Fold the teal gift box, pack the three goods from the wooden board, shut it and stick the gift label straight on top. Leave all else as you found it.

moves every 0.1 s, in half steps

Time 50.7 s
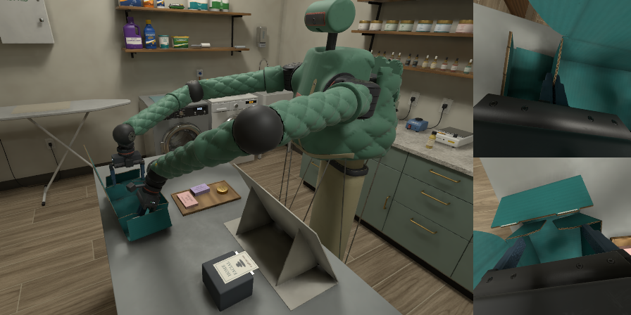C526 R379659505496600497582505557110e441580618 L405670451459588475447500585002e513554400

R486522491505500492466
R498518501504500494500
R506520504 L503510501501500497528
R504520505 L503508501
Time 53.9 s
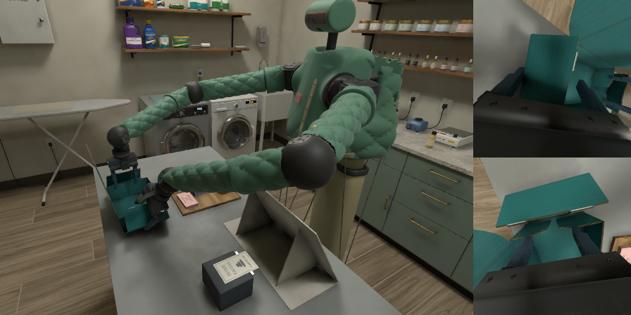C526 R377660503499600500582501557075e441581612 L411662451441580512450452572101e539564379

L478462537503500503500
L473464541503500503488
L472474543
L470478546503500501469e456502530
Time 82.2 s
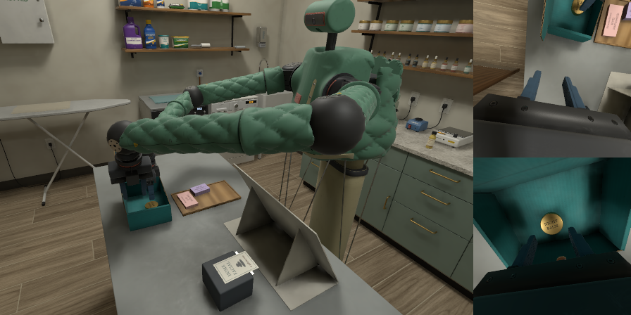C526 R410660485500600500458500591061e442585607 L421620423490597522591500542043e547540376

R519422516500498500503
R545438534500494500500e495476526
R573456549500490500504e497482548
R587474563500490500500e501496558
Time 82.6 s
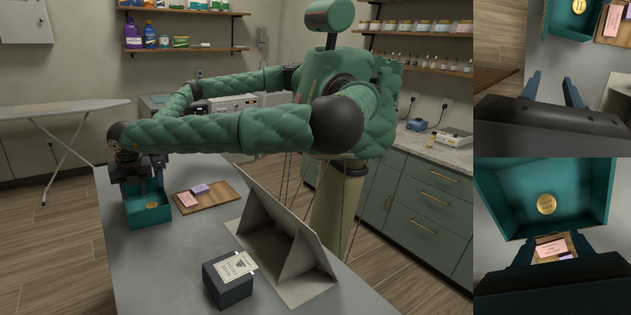C526 R420649493499600500453500588065e441578616 L421620423490597522591500542043e547540376

R591486563499488498500e504504554
R591502563499488498500e506508554
R590516562502490499505
R588530562502490499500
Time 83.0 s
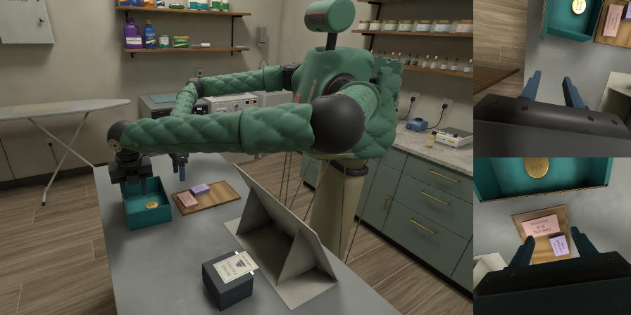C526 R439650505499600500447499585070e442579629 L421620423490597522591500542043e547541376

R588536560501490497500
R586542561499490498500
R580538557500490500500e512524536
R553524537
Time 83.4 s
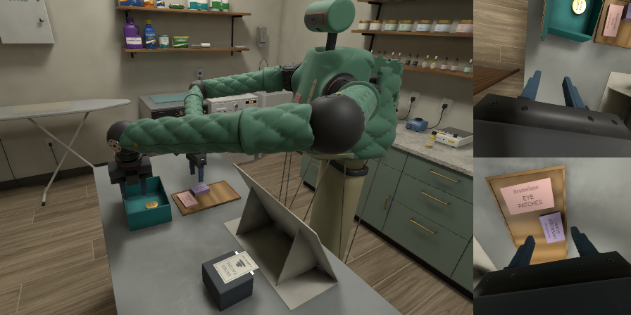C526 R455659516499600500441500581070e445584640 L421620423490597522591500542043e547541376

R523508515
hold
hold
hold
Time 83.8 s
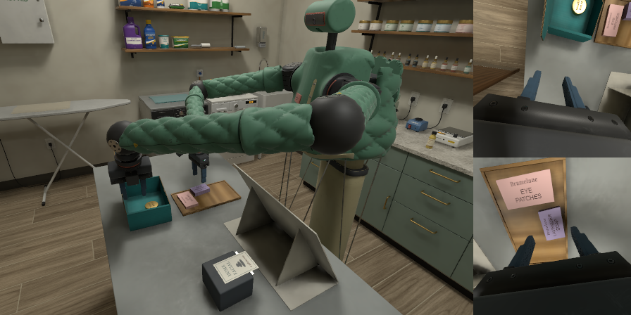C526 R456659517500600500441500581070e445584641 L421620422490597522591500542043e547541376

hold
hold
R501496504 L502494506
hold
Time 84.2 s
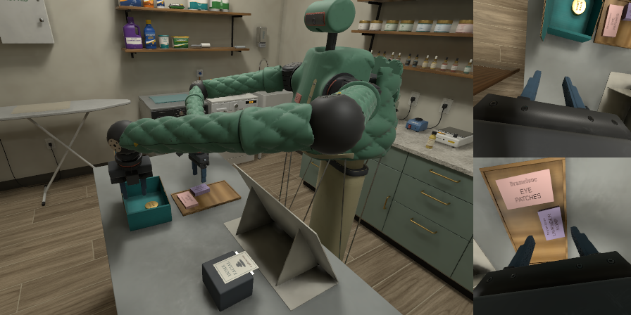C526 R456659517500600500441500581070e445584641 L421620423490597522591500542043e547541376

hold
hold
R501526502
R503554501499500498500
R503562501
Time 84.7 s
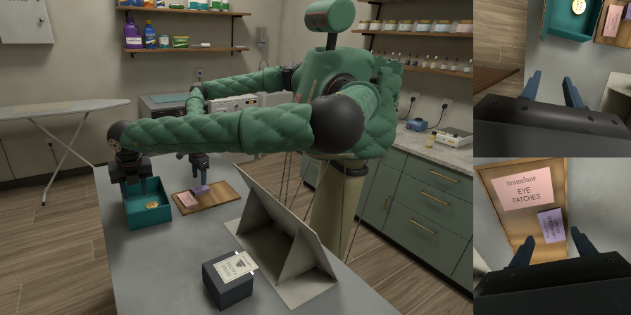C526 R456665517500600500441500581070e446588641 L421620423490597522591500542043e547541376

R500550500
R501544502e504522488
R503538503
R503520501
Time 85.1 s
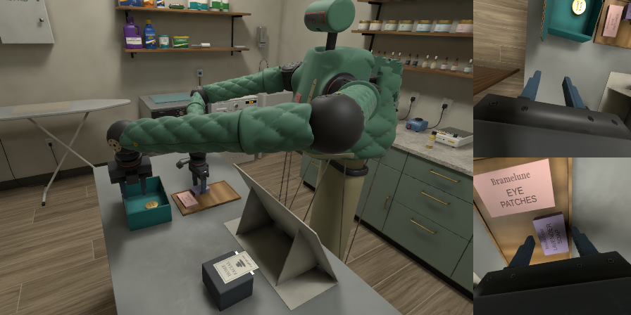C526 R456675517501600500441500581070e447592640 L421620423490597522591500542043e547540376

R503506501
hold
R501496502498500501473
hold
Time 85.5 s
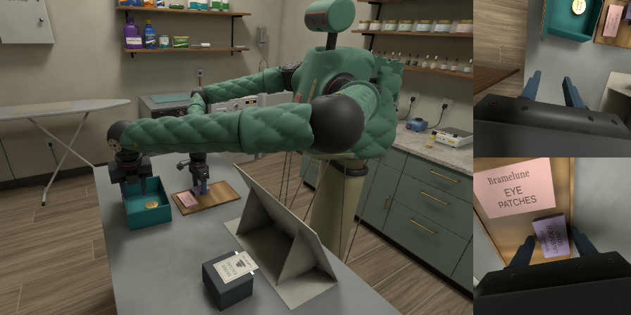C526 R456676517501600500441501581067e447593640 L421620423490597522591500542043e547540376

hold
hold
R501492504
R501466504
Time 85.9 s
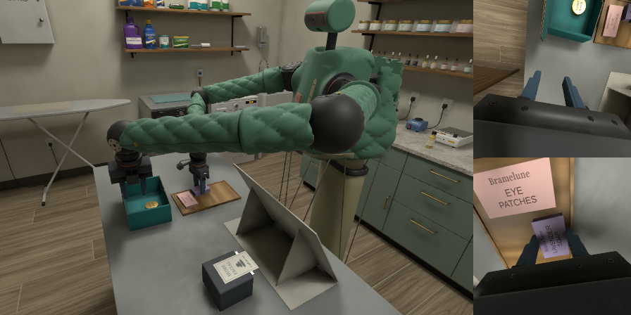C526 R456676517501600499441501581051e447593640 L421620423490597522591500542043e547540376

R500436500500500500490
R489422489
R476424477502502499500e484462470
R457434455500504500500
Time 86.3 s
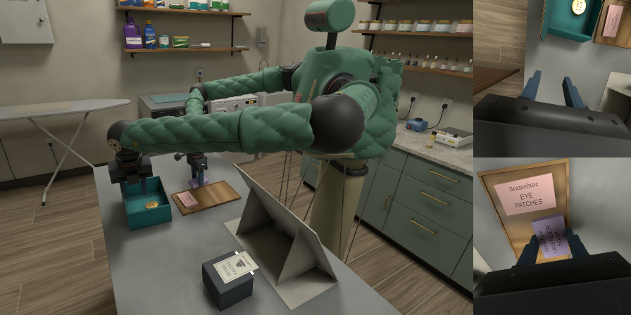C526 R454662514501600500441501581051e445586639 L421620423490597522591500542043e547541376

R442446439500508500500
R433454432500508500500
R430458429500508500500
R428462429499508503500e490484418
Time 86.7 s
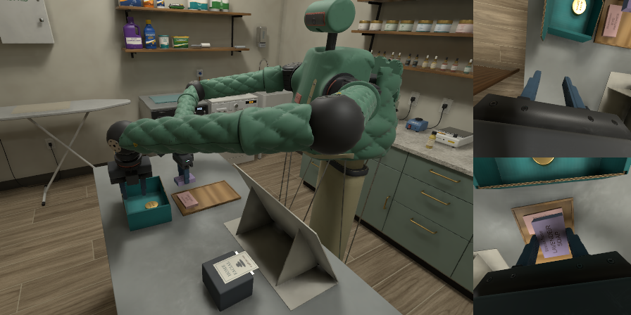C526 R440653500501600500446501584051e442582626 L420620423490597522591500542043e547541376

R428468431499508503500e492486419
R428478429499510503500e496494412
R429490427500510500500e500502406 L503496503
R425496424498508501500
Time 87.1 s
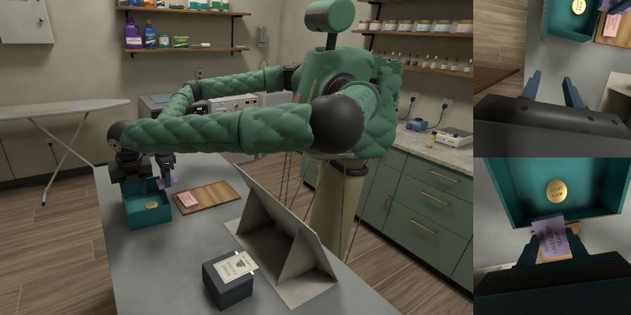C526 R425648485501600500451500587051e441579610 L421620423490597522591500542043e547540376

R423500423499508503500
R424502426499508503500
R430500430499508503500e516508391
R457500456499506503500e514504424
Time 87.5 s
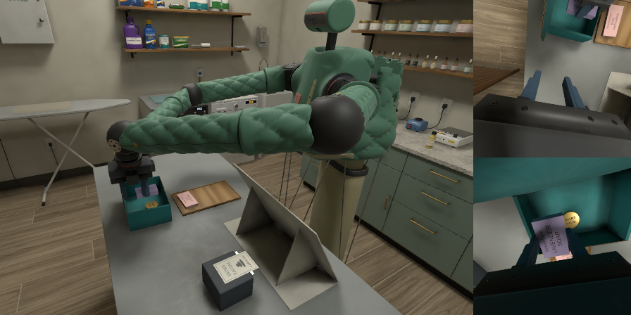C526 R409649469501600500456500590051e442579592 L421620423490597522591500542043e547540376

R483498485
hold
hold
R501532504
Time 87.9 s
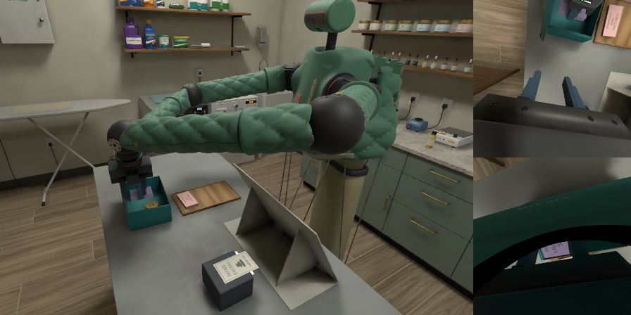C526 R406649467500600500457500590051e443579589 L421620423490597522591500542043e547540376

R503568501
R503590501
R502580499e517550468
R503572503e516542468
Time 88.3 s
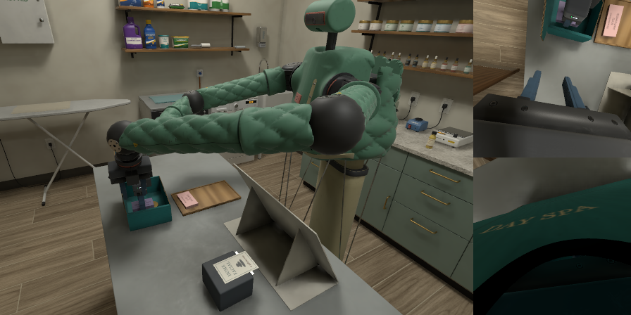C526 R406663467500600500457500590051e445587587 L421620423490597522591500542043e547540376

R504562505e516540468
R502544506e514534471
R501526504498500501510e511522474
R501510502500500500508
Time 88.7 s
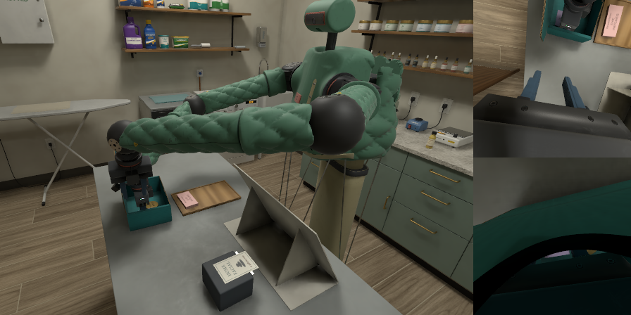C526 R407676467500600500457500590051e446592586 L421620423490597522591500542043e547540376

hold
hold
R501496504
hold
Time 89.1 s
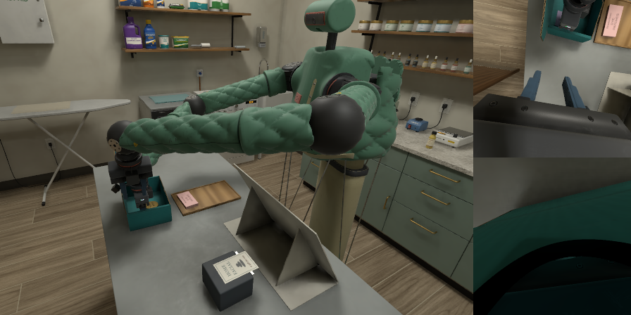C526 R406677467500600500457500590059e446592585 L421620423490597522591500542043e547540376

hold
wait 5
L503498501
hold
L501496502
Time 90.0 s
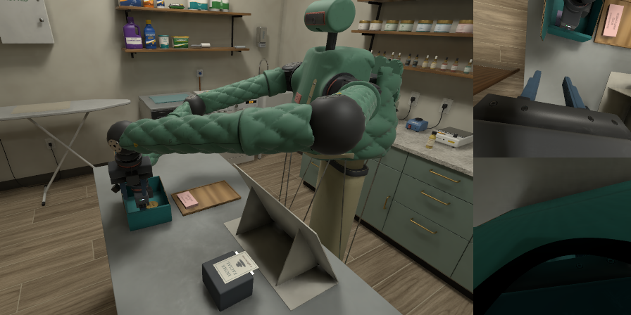C526 R406676467500600500457500590059e446592585 L421620422490597522591500542043e547540376

hold
hold
R501464502
R501430502
R501410502
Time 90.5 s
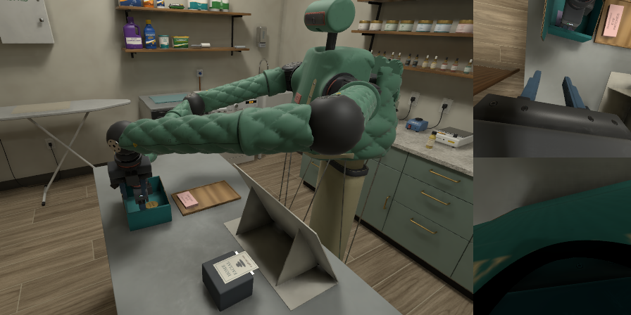C526 R406670467500600500457500590059e445589586 L420620423490597522591500542043e547540376

R506416504e495468491
R513416510500502500500e492466497
R524426517500506500503e493470509
R538450526500520500500
